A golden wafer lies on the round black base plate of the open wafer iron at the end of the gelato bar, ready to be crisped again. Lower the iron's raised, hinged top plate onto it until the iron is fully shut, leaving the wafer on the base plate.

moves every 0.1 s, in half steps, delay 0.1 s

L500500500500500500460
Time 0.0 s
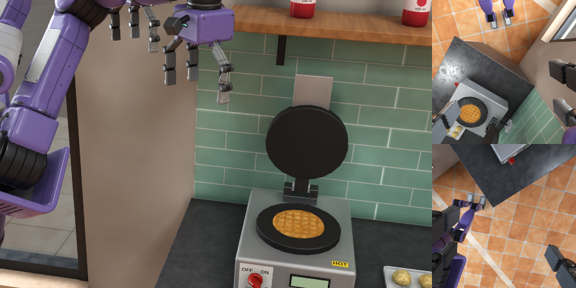C524 R496591509500600500557500418128e432558556 L456591591500600500443500582128e383555624

L505504495492500500500
L515512487482500500500
L528520480469498499500
L537526468459498498500
L543530453450498496500
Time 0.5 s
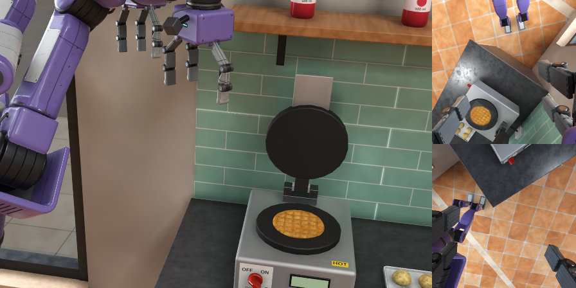C524 R495591509500600500557500418128e431558556 L460594588501599483442514580097e385558627

L550530438444496494500e524544543
L553532427444494494500e528546538
L557532417444492494500e532552537
L560532414444490494500e536560538
L565530413446488493500e540560530
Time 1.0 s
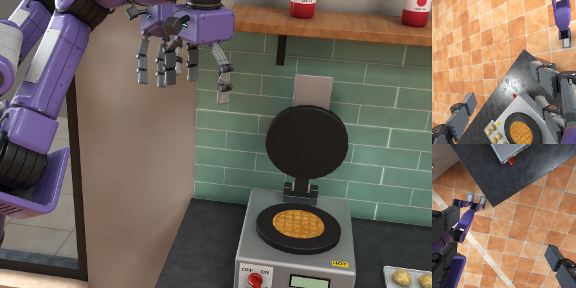C524 R495591509500600500557500418128e432558556 L475603569507578437440553560088e393570638

L568532416448486493500e545568526
L572530415448484493500e551570517
L579528421450482494500
L589532433451482496500
L600522453450482496500
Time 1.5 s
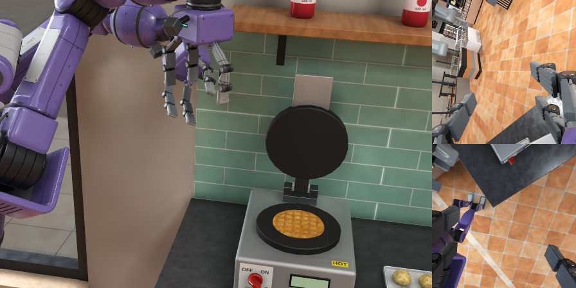C524 R495591509500600500557500418128e432558556 L495611546521540411438576520088e407589642

L607518477450482496500
L605514501448482495500e556634489
L599510524446478495500e542640490
L588512542446474495500e524644494
L577510556448470495500
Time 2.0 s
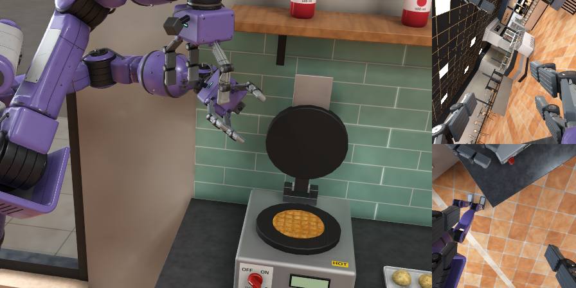C524 R496591509500600500557500418128e431558556 L522615545538495408441576472088e423622640

L564508567449466498500
L555508577452462501500
L547508584455458505500
L540506588458458512500
L535504593461458517500
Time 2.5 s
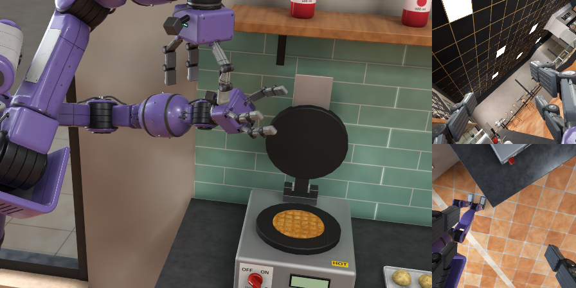C524 R496591509500600500557500418128e432558556 L538617565566460436458552425088e423658637

L531502598466458522500
L528502606470462530500
L520498610475466535500e484494525
L513496614482472539500e481446559
L506496617488478542500
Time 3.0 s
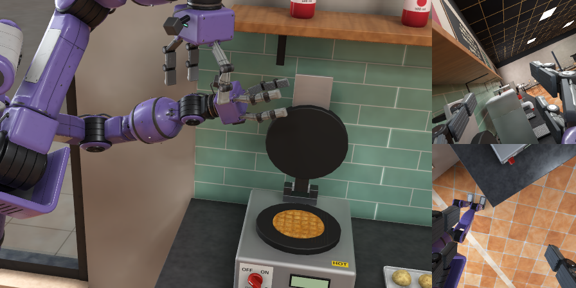C524 R496591509500600500557500418128e432558556 L546618593592470474479520404088e417672636

L497500611492488541500
L488496598496494534500
L499498572498498524500
L523500539500500516500
L538498512e520456486
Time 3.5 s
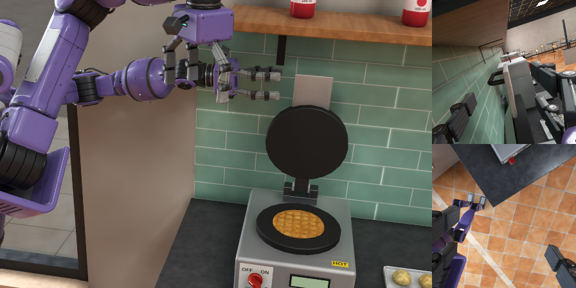C524 R495591509500600500557500418128e432558556 L546618619599498483483509402088e409643656

L534498494
L519502490
L505498497
hold
hold
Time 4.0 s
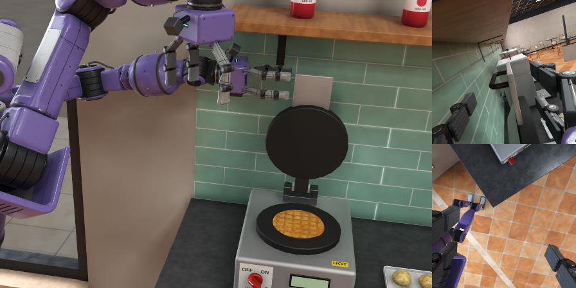C524 R496591509500600500557500418128e432558556 L552617618599500483483509402088e412637653

hold
hold
L529502499500500500484
L556504497500500502480
L564502493
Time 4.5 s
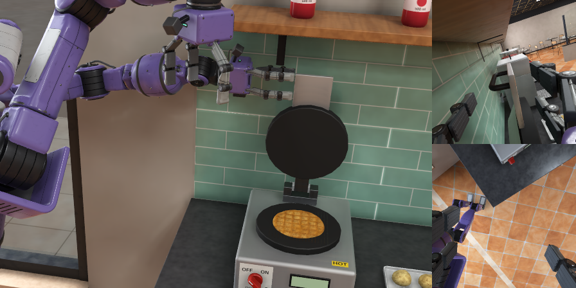C524 R495591509500600500557500418128e432558556 L556618618599500483483509402088e414636651

L556500491500500500475
L539498493
L521498499
hold
hold
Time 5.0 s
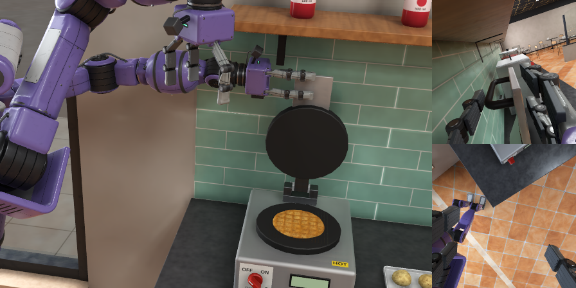C524 R496591509500600500557500418128e432558556 L567618617599500483483509402061e423627641

L500500498
L502500499500500500469
hold
hold
hold
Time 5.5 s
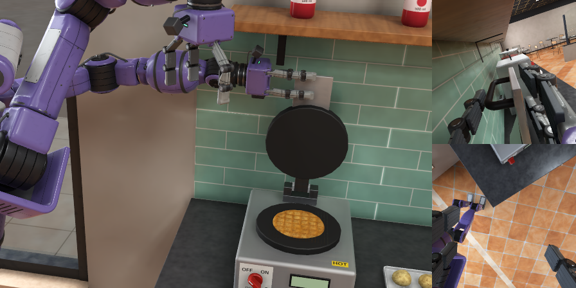C524 R496591509500600500557500418128e432558556 L567618617599500483483509402051e423626640

hold
hold
L499500498
L496500484504500499500
L494500468511500499500
L488504439519500497500
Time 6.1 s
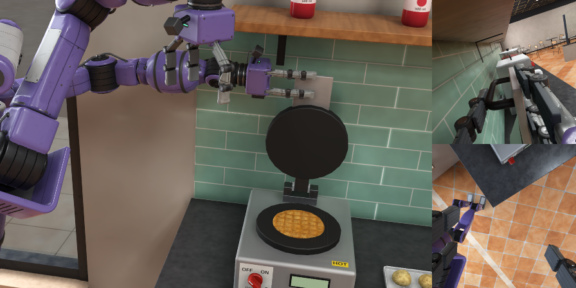C524 R496591509500600500557500418128e432558556 L567618617599500483483509402046e423627641

L486506416528500495500
L482514397534502494500
L481522386539502493500
L479532384539502493500
L481540386539502493500
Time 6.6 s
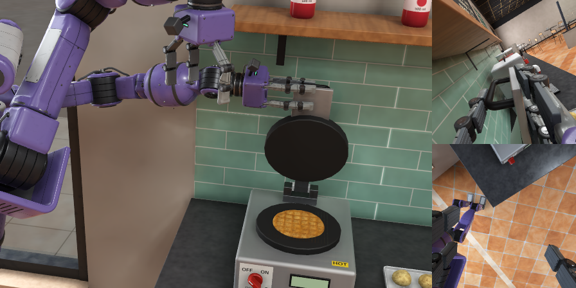C524 R496591509500600500557500418128e432558556 L563620597599500484485533407046e426638637

L480548388539502493500
L482556390541502494500
L482562397538502495500
L485568404538502495500e517514463
L486576408538502495500e517512463
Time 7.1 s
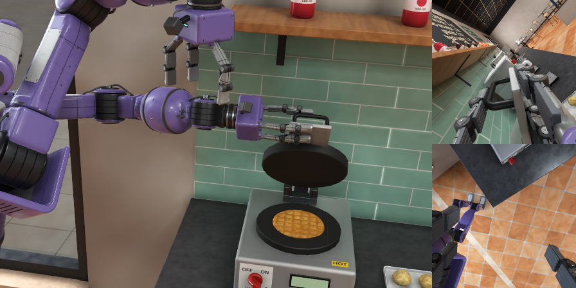C524 R496591509500600500557500418128e432558556 L559632569599499484488564424046e430647628

L487582412538502495500
L487588419540502495500
L490592425538502495500
L490598434538502495500
L492602440538500495500e511514453
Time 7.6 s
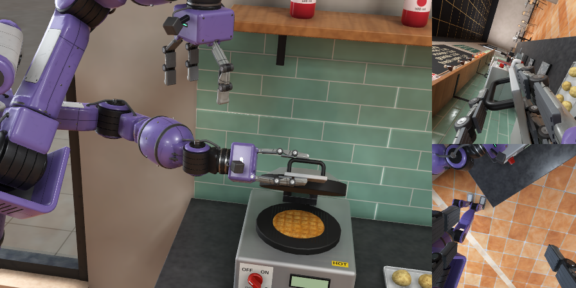C524 R495591509500600500557500418128e432558556 L555653548599499483493587451046e434653617

L493606447538500495500e511512453
L495604455536500496500e507524454
L496598464533500498500e502532457
L498586475529500499500
L498570481523502499500
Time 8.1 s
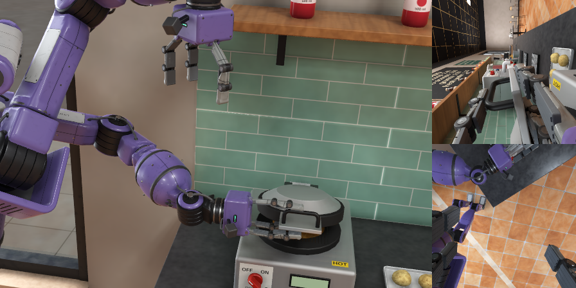C524 R495591510500600500557500418128e432558556 L553680535599499483498599483046e436660605

L499558485519500498500
L500546490515500499500
L500534492512500501500
L501528494510500500500
L501524494
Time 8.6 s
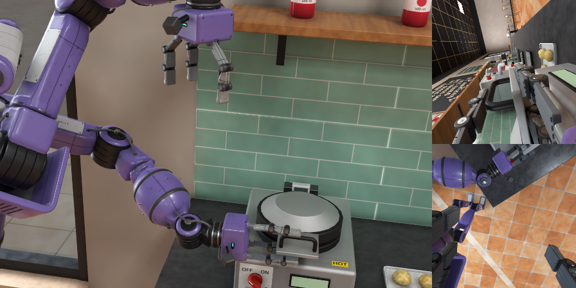C524 R495591509500600500557500418128e432558556 L552693533599499483501600499046e436665599

L501520494506502501500
hold
hold
hold
L501510494501500502520
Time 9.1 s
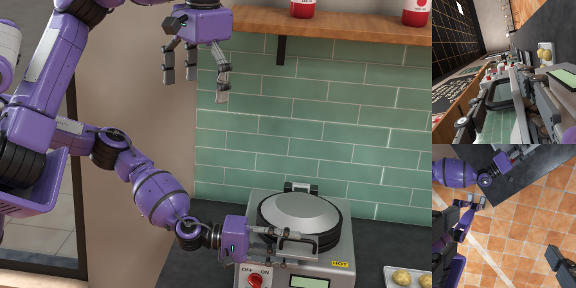C524 R495591510500600500557500418128e432558556 L552694533599499483501600500046e436666599

L501500496500502502524
L501498496500502502500
hold
hold
hold
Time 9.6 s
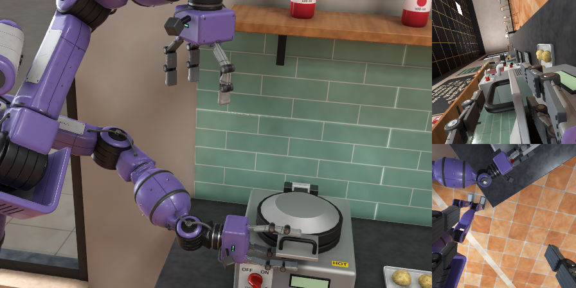C524 R496591509500600500557500418128e432558556 L552694532599500483500600500070e436665599

hold
L498502501
L476502504
L451500508
L426498515e490488557
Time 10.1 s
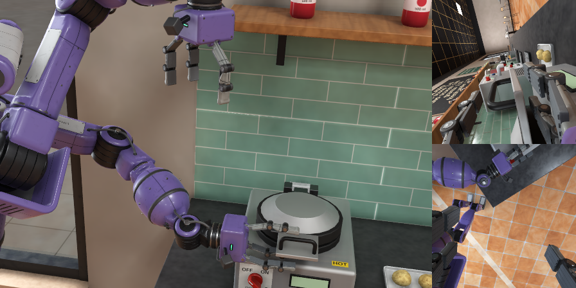C524 R496591509500600500557500418128e432558556 L550694532598500483500600500070e435665602

L410496515e491476560
L403488511e495460554
L402478507e499452545
L415466502e503450532
L429464495e507446514
